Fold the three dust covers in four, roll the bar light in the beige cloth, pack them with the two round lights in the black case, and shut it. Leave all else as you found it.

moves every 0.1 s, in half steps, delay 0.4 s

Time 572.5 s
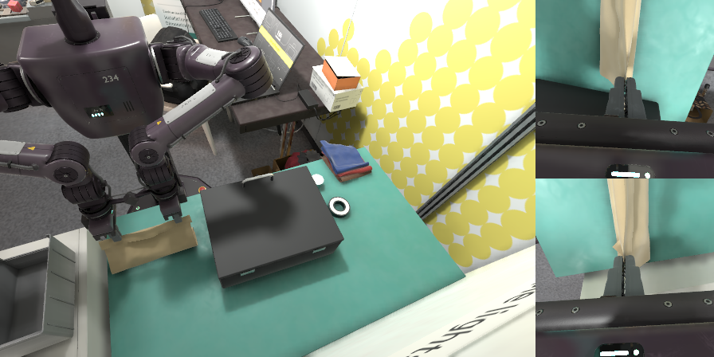C555 R401689327500599484536485408002e336588326 L442689343505599486464515592002e494590389

R493534519496500499500 L493532519
R495536513 L496534511496500499500
R497536507496500499500 L497538507
R496538505 L497538507498500499500
R499538504498500499500 L498538506e491520486
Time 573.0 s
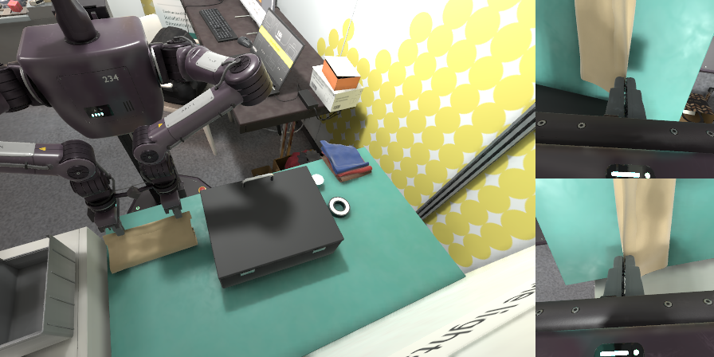C555 R398697334502598480536481409002e337592324 L439697350507598482464519592002e494593387

R499536502 L499536502498500499500
R498530499 L501528498
R499520497 L501520498
R500510500 L500510500
L501502503
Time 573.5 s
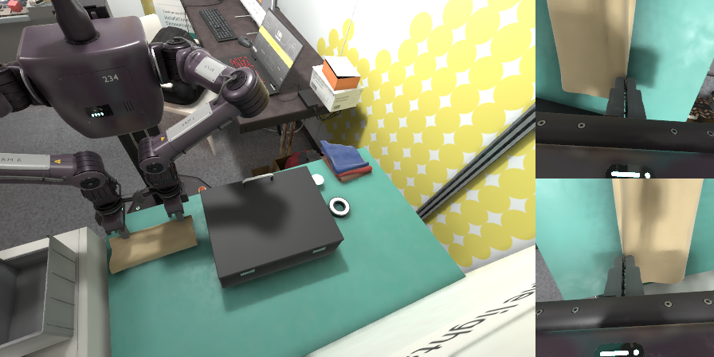C555 R397708336502598478536479409002e341599323 L438708352508598481465521591002e492599384

hold
hold
R499498502498500499510 L499498502500500500510
hold
hold
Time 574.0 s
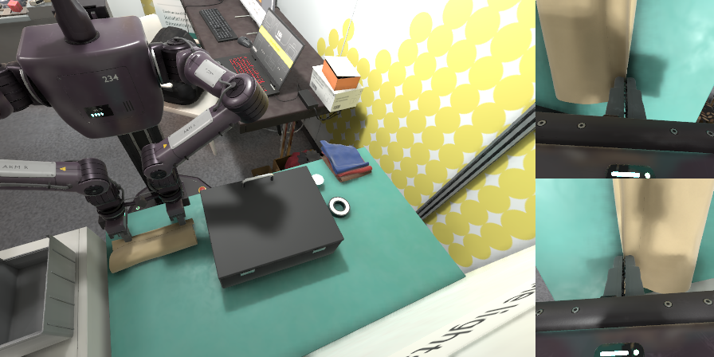C555 R397712335503598478536479409002e342602322 L438712351508598480464521591002e492602383

hold
hold
hold
hold
hold
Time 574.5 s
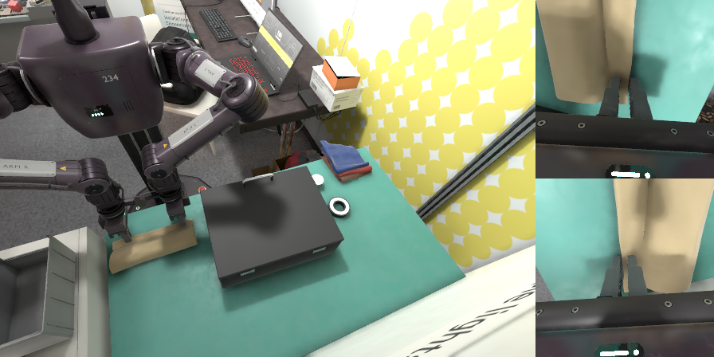C555 R397712335503597477536478409012e342602322 L439712351507598480464521591012e492602383

hold
hold
R500498500 L498500499
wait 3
R498500506506500502503 L498498506503500499503
R496500509509500504505 L494498509508500501505
R494500515513502505500 L492498514511500504500
R491500522515502506507 L491500522513500505507
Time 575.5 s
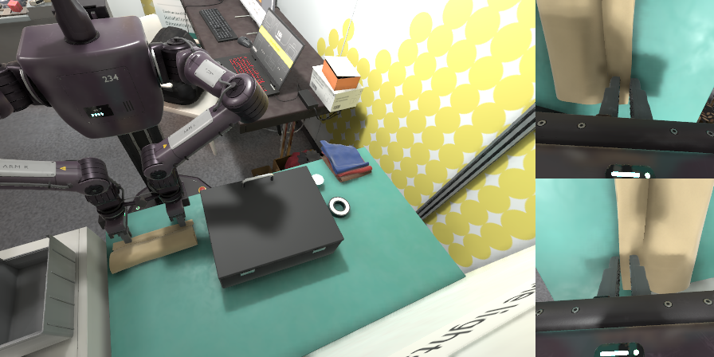C555 R398712335503597477536478409012e342602322 L438712351507598480464521591012e492603382

R489498528515500506500 L489500528515500506500
R488496532513500505506 L488496530513500505500
R492490525512500503500 L490490526509500504500
R497482512510500502509 L494484521507500503504
R501466503506500500500 L498466516e505476510
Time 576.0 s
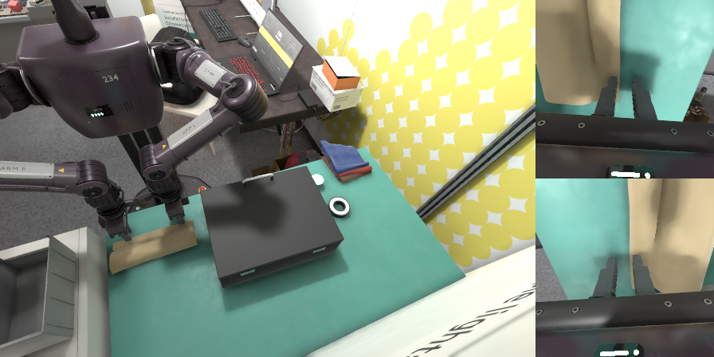C555 R396712339498599488536489407019e341603322 L437712355505599490464511593019e492603382

R505452498504500500508 L501450513
R508450497504500500500 L503440510
R511456494504500500505 L506438507497500501500
R516464487 L512436503493500502500
R524470483501500498506 L520434499492500503500
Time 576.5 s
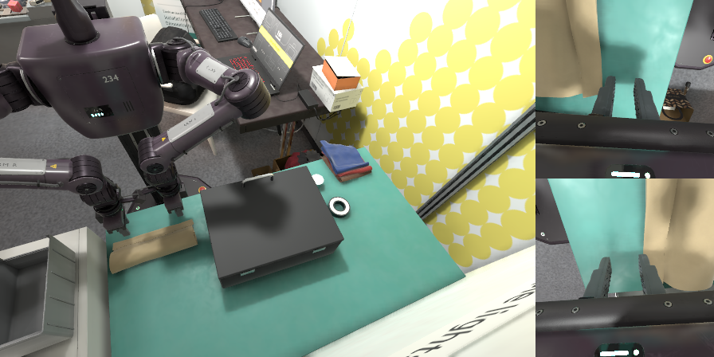C555 R395706342497600497536499407040e338601322 L435706360502600496464504593023e493601384

R530476479 L525432497491502505500e532468560
R533478476501500498505 L530432499490502505500e531470568
R535482477 L532436500490500505500
R534488479501500498503e523492502 L534442500492500503500
R531492480e523494502 L536448501492502503500
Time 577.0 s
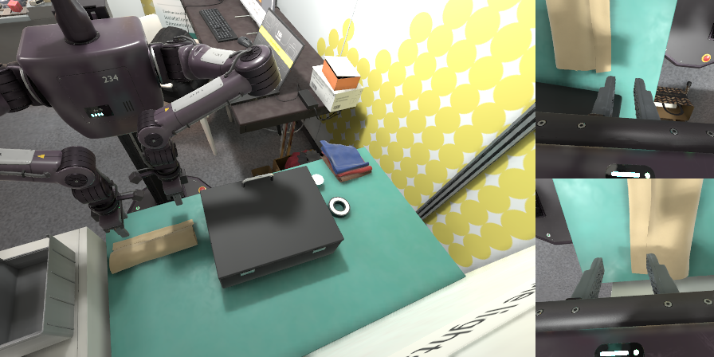C555 R400696339498600500536501407053e337596323 L439689361499600491464508593023e499591394

R528496483499500497500e521498502 L540454503490502505500
R529500488 L543458506491500505500
R529502488500500500504 L548460510491500505500
R527504487 L554464510491502505500
R526506489 L558466512491502505500
